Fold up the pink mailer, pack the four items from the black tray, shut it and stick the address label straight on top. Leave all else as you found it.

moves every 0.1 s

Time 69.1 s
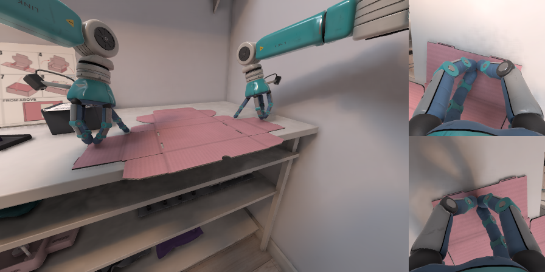C523 R554530374528594483448500414004t500492623i509500624m500509623r399500604e581469326 L437530321493594468402499518005t500509623i509500624m500491623r398500602e418463271 E479523

R499502489r503500502 L509500492r501500501
R496501484498499498500 L504500487
R490501477r504500504 L495500478497501500500
R486502471r505500504 L488500472
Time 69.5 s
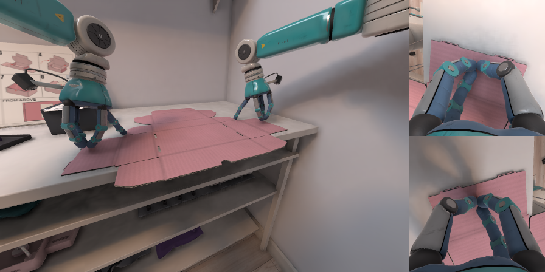C523 R551530367529594483447501415004t500492623i509500624m500509623r401500606e584468325 L436530315493594466402499518005t500509623i509500624m500491623r397500601e414461270 E479523

R484502469 L485500471r502500502
R484502469 L485500471
R485502469 L486500471
R485502469r501500501 L485499471
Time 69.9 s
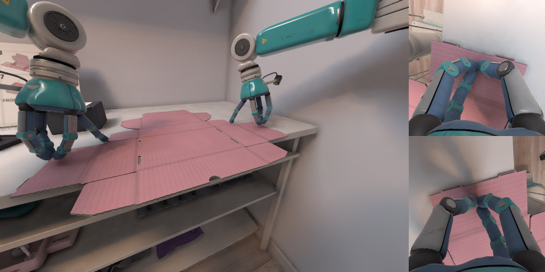C523 R546530357528594483447501415004t500492623i509500624m500509623r404500608e587467324 L431530305493594466402499519005t500509623i509500624m500491623r397500602e402455263 E479523

R485502469r499500499 L485499471r501500501
R489502476r497500498 L488499478
Rr497500497 L495500489
Rr498500498
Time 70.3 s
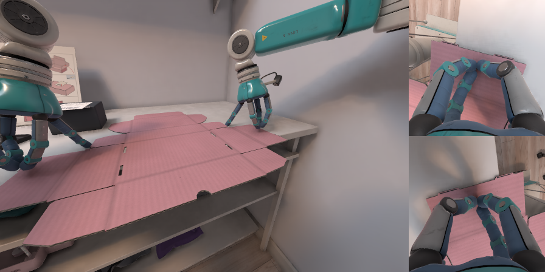C523 R542530349529594483447501415004t500492623i509500624m500509623r400500605e588467324 L426529297493594466402499519005t500509623i509500624m500491623r398500603e394453258 E479523

Rr501500501
Rr499500499
R499491499 L499489500
R499475501 L497473501
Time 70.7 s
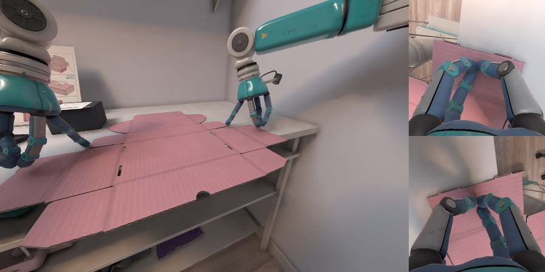C523 R541528349529594482448500415004t500492623i509500624m500509623r401500605e588466324 L426526297493594465402500519005t500509623i509500624m500491623r400500605e395452257 E479523

R500472502499499498500r499500499 L497471502r500500499
R501484501 L499484500
Lr498500498
R500499500r501500500
